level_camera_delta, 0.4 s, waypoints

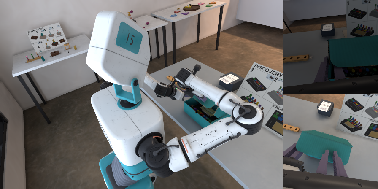R 238 667 762, 45 82 35, 61 0 -79, 16. L 207 744 899, 72 56 42, 52 -3 -85, 16. Base. Camera 875, -8 61 78, 99 14 0

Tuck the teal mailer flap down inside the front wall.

R501503500500500500501 L459474499500490501500 B500500500
